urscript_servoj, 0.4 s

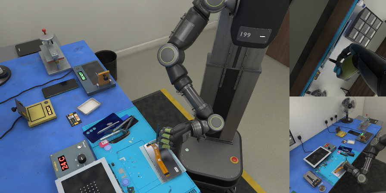R joints 25 36 107 84 -38 110 -137, 428 -275 811, -12 -98 -17, 98 -15 16, 0, tips 17 42 98, 23 56 96, 7 50 61, -12 48 55, -26 45 51. Torso joints 818. Camera 934 -178 1502, -70 -19 -69, -26 97 -1
servoj([0.4430, 0.6222, 1.8684, 1.4677, -0.6568, 1.9145, -2.3888])
rq_move(255)
set_thumb([0.017, 0.042, 0.098])
set_index([0.023, 0.056, 0.096])
set_middle([0.007, 0.050, 0.061])
set_ring([-0.012, 0.048, 0.055])
set_little([-0.026, 0.045, 0.051])
set_torso([0.818])

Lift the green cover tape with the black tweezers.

servoj([0.4433, 0.6388, 1.8333, 1.4730, -0.6798, 1.8943, -2.3898])
set_thumb([0.021, 0.057, 0.088])
set_index([0.026, 0.043, 0.086])
set_ring([-0.012, 0.048, 0.056])
set_little([-0.026, 0.046, 0.052])
